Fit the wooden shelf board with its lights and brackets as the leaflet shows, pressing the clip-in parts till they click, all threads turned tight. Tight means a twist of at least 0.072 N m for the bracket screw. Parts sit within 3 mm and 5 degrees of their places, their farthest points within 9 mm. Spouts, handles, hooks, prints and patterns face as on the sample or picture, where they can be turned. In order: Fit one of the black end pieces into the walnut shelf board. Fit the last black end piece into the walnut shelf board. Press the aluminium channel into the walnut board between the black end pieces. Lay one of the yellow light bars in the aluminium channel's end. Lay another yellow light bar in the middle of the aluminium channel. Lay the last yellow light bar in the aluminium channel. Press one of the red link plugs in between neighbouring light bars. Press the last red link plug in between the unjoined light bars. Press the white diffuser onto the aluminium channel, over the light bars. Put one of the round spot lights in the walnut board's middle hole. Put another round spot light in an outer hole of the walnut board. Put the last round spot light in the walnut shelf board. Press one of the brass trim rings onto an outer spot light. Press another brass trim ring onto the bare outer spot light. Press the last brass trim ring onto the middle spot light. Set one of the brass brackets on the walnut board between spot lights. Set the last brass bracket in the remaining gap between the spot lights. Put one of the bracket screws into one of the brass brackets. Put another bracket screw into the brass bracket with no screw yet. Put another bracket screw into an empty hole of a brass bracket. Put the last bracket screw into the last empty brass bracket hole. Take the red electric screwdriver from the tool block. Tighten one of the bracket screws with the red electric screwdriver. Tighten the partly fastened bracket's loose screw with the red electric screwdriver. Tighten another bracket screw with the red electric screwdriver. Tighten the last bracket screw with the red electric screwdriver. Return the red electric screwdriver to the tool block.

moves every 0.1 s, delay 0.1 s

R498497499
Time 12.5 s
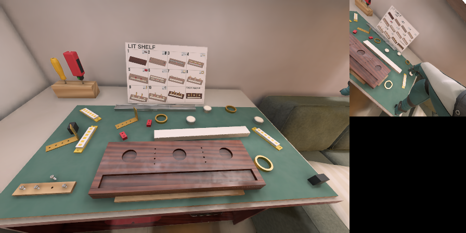C540 R587522289500600500476500597096t515488623i521606624m504606625r487607622l472604602e626533222 E486525

hold
Re503508513
Re504511519
Re504511520
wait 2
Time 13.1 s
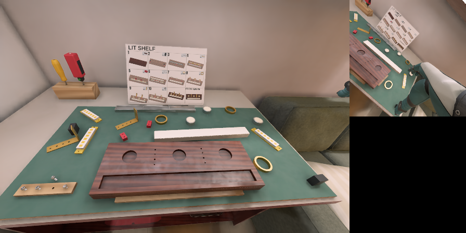C540 R587523289500600500476500597096t515488623i521606624m504606625r487607622l472604602e627536227 E486525

hold
R499495498e500501504
R499491498e501498504
R499486498501500500500e502494506
R498481497e502490508
R498477498e503487511
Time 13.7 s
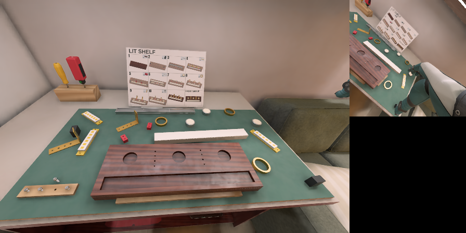C539 R587524291500600501476499597096t515488623i521606624m504606625r487607622l472604602e627538230 E486525

R498472498e502473495
R498468499e500457475
R498465498e496444460
R497467498e498457478
R497470499501500500500e501469493
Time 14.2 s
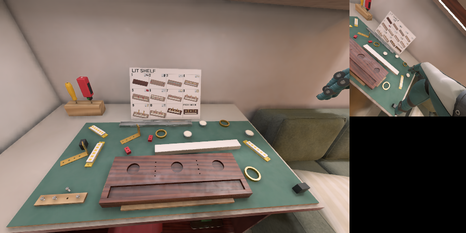C536 R585526298500600500475500597096t515488623i521606624m504606625r487607622l472604602e625536229 E486525

R498473501e503477501
R499475502e503478502
R498475501e502475499
R497475500e502476499
R497474500e500471494
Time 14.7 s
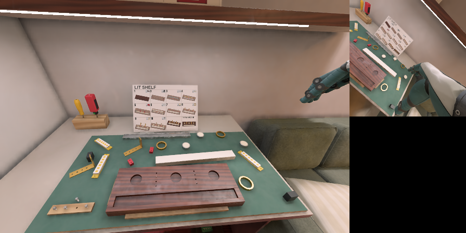C532 R582529306500600501475499597096t515488623i521606624m504606625r487607622l472604602e623533232 E486525

R498474500e501473496
R498475500e501475498
R498476501e502477500
R498476501e502477500
R498475501e500472495
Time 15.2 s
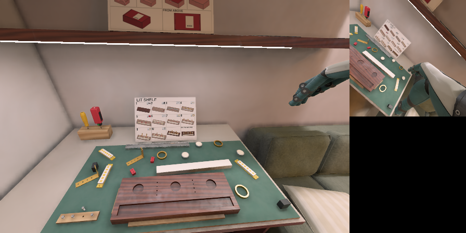C530 R581530311500600501475499597096t515488623i521606624m504606625r487607622l472604602e622533235 E486525

R498476501e501476499
R497476501e500473497
R497477501e501476499
R498476501e500475498
R498478501500500500500e502480502
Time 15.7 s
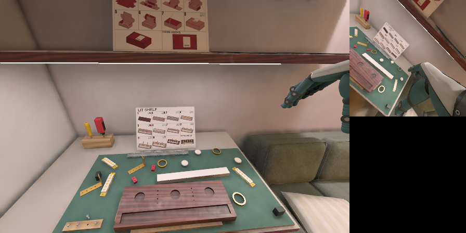C528 R580531316500600501475499597096t515488623i521606624m504606625r487607622l472604602e620530235 E486525

R498478501e503481503
R498478502e503481503
R497477502e502479502
R497476502499500500500e501477501
R497475501e502477502
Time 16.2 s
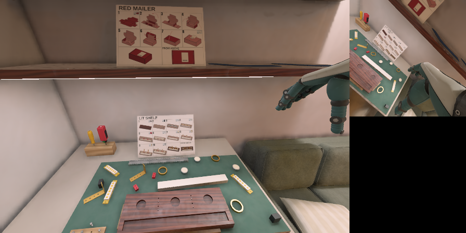C526 R579533320500600501475499597096t515488623i521606624m504606625r487607622l472604602e618528237 E486525

R498473501e501475501
R498474502e502478502
R498477502e504484506
R497482502e509496515
R497486502e509503517
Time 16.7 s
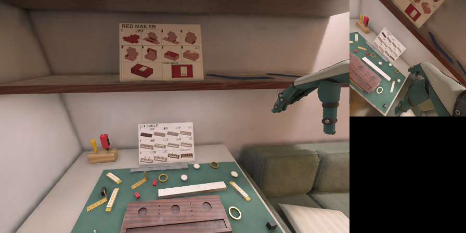C525 R578535322500600500475500597096t515488623i521606624m504606625r487607622l472604602e619529240 E486525

R498491502e506503513
Re502502506
R497498501
hold
hold
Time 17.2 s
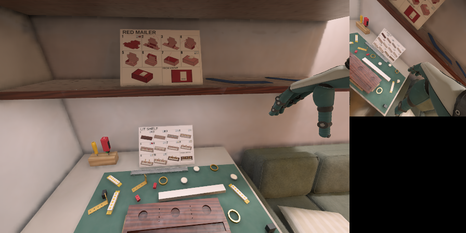C525 R578536323500600500475500597096t515488623i521606624m504606625r487607622l472604602e620532243 E486525

hold
hold
E511504
R498497501 E534513
E565525
E598538
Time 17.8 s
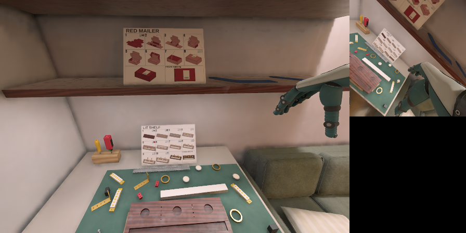C526 R584535318500600500482500598096t515488623i521606624m504606625r487607622l472604602e620531234 E490526

E627548
E647556
E658560
E659561
E649557
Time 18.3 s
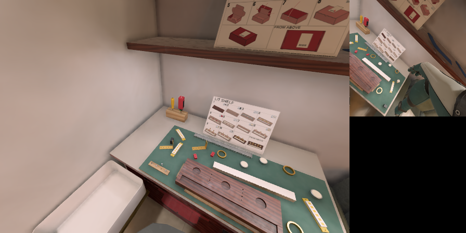C539 R621530255500600500541500591096t515488623i521606624m504606625r487607622l472604602e603526166 E525540

E629550
E601539
E566526
hold
hold
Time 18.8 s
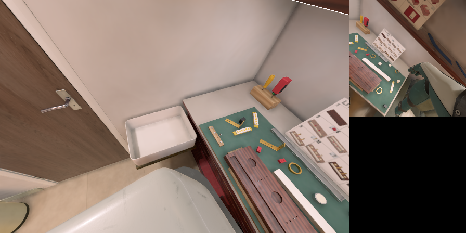C554 R611525177500600500589500545096t515488623i521606624m504606625r487607622l472604602e541521119 E563554

hold
hold
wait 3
E493499
E476499
E449498
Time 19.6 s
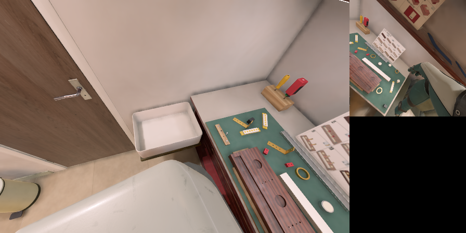C555 R609525175500600500590500543096t515488623i521606624m504606625r487607622l472604602e538521118 E565555

E419498
E390497
E365496
E346495
E333495
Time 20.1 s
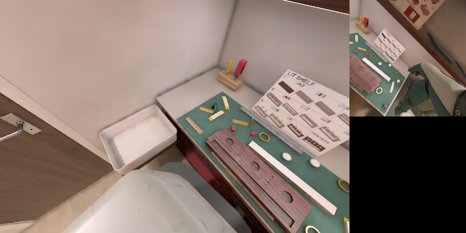C554 R624525234500600500558500581096t515488623i521606624m504606625r487607622l472604602e589521151 E536554

E329495
E331495
E340495
E357496
E379497
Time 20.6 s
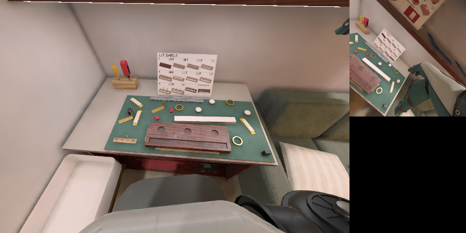C553 R577526328500600500475500597096t515488623i521606624m504606625r487607622l472604602e619521248 E485553

E409498
E441498
hold
hold
hold
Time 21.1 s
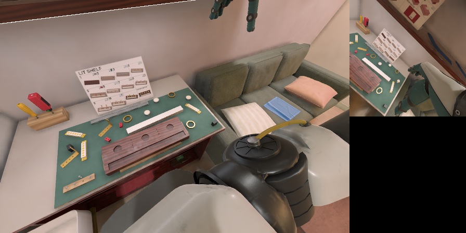C552 R534526350500600500439500579096t515488623i521606624m504606625r487607622l472604602e604522293 E463552

hold
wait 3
R497498501
R496500503500500499500
R495503508500501499500
R493507514
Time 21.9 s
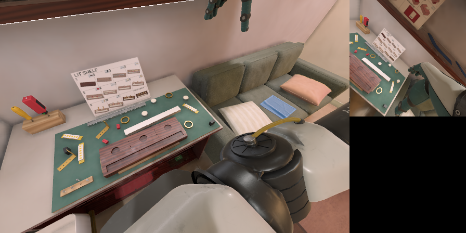C552 R533527352500600500439500579096t515488623i521606624m504606625r487607622l472604602e603521294 E462552

R490512520500502499500e494519527
R488517526501502498500e492522530
R486522530501503498500e490525532
R484528532501503499500e488530534
R483533533501504499500e486535534
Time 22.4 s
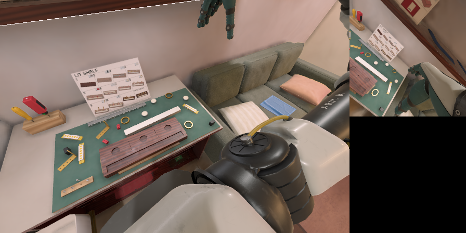C552 R529535362502600501441501581096t515488623i521606624m504606625r487607622l472604602e600528304 E462552

R482538534501504499500e484539533
R481542534501505499500e483543531
R480547532501506500500e481548529
R480551529501507500500e480553524
R481555526501508501500e479555518
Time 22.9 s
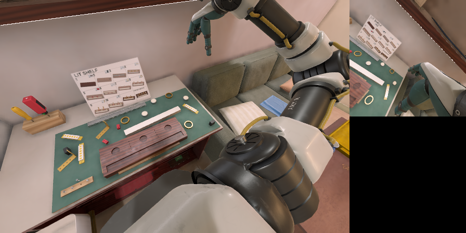C552 R521556378502600501448500585096t515488623i521606624m504606625r487607622l472604602e593546318 E462552

R482558521501509501500e480557512
R484560516501510501500e481557505
R487559510501510501500
R490557506500510501500
R492555501500510501500
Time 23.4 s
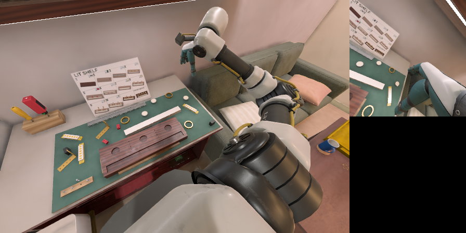C552 R515585386501600501462499592096t515488623i521606624m504606625r487607622l472604602e584573323 E462552

R494551497500511500500
R497547494500511500500
R498542492500509500500
R500535491500508500500
R500529491499507500500
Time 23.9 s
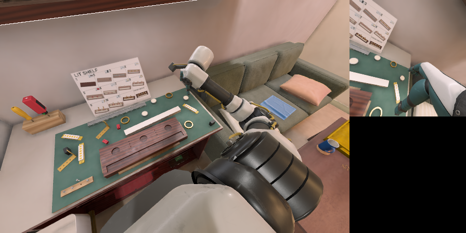C552 R513610384500600501479499598096t515488623i521606624m504606625r487607622l472604602e575598315 E462552

R501523492499506500500
R500516494500504499500
R500509496500503499500
hold
R499500499
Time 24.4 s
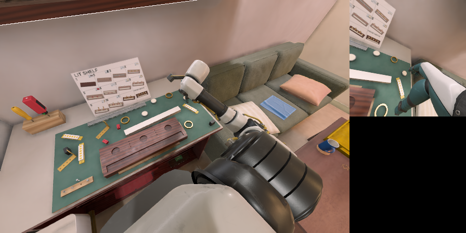C552 R514618382500600500486500599096t515488623i521606624m504606625r487607622l472604602e573605310 E462552

hold
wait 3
R498497498
R497497498
hold
hold
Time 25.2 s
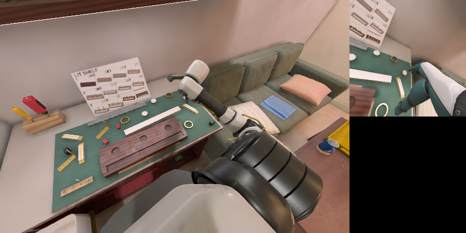C552 R514618382500600500486500599096t515488623i521606624m504606625r487607622l472604602e571606310 E462552

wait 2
Ri499500500m500490500r500497501
Ri497500500m500466493r500476499l501488505
Ri495500500m501445471r501442481l505457504
Ri495500500m502452457r502441455l507438480
Rm502475462r503464451l505451456
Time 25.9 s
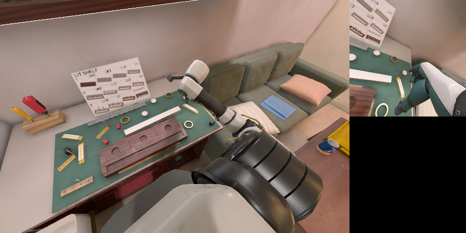C552 R514618382500600500486500599075t515488623i516605624m505551598r488549601l476559604e571606310 E462552

Rm501493481l503479459
Rm500498493
Rm500499495l500502493
Rr500500498
Rr500500498l500501497 B500501497
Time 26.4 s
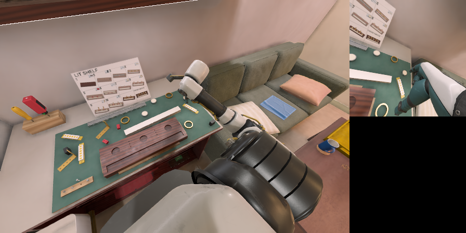C552 R514618382500600500486500599072t515488623i515605624m506543575r490540570l479539562e571606310 E462552

Rr500500496 B498506485
B497513468
R498497497 B495521452
B494526440
B493528433
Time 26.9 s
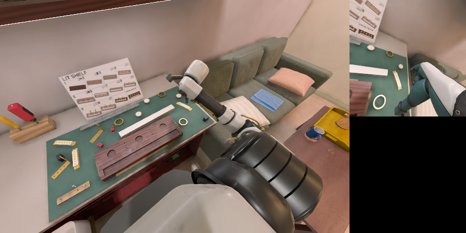C552 R513617381500600500486500599072t515488623i515605624m506543575r490540566l479539560e570606309 E462552

B494529430
B494527435
B495523446
B496517459
B498510475
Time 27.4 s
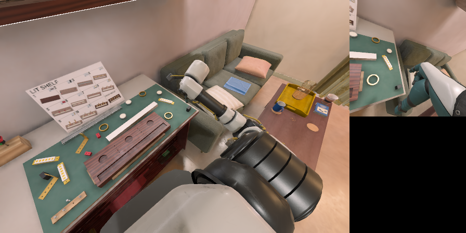C552 R514617382500600500486500599072t515488623i515605624m506543575r490540566l479539560e571605313 E462552

hold
hold
hold
hold
hold
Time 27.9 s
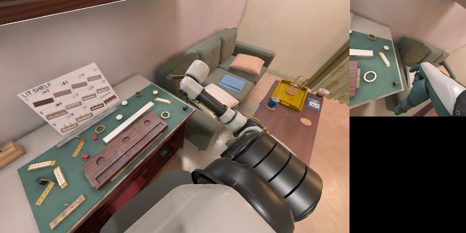C552 R514618382500600499486501599072t515488623i515605624m506543575r490540566l479539560e572605310 E462552

hold
R499498499
hold
hold
hold
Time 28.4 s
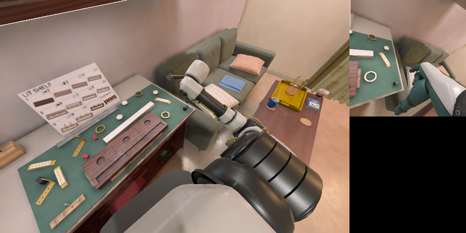C552 R514617382500600500486500599072t515488623i515605624m506543575r490540566l479539560e572605310 E462552

hold
hold
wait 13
R500507505500506500500
R502517511500512500500
R503529517500520500500
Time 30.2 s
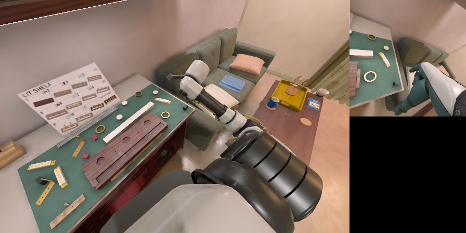C552 R514618383500600500488500599072t515488623i515605624m506543575r490540566l479539560e571606310 E462552

R505534521500525499500t500505502i500490502
R505539524501528499500t500512502i500483502
R506540525501528499500i500484501
R506541524501528500500t500512500i500489500
R506541523501528500500t500509500i500489500
